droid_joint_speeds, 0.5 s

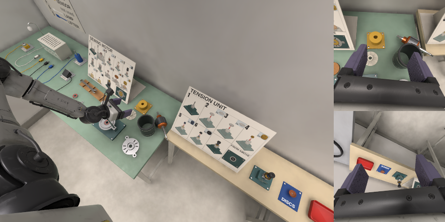R joints -22 46 25 118 52 -94 138, 326 -513 1109, 18 1 -98, -71 69 -13, 94. L joints 11 88 -75 115 -51 -38 -47, 335 485 1047, 82 -1 -57, -2 -100 -1, 80. Torso joints 600. Base. Head 45 61. Camera 206 46 1731, 34 34 -88, 71 -71 0

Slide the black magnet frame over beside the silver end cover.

[0.00, 0.00, 0.00, 0.00, 0.00, 0.00, 0.00, 0.00, 0.00, 0.00, 0.00, 0.00, 0.00, 0.00, 0.00, 0.15, 0.000, 0.009, -0.049, -0.193, 0.00, 0.00]
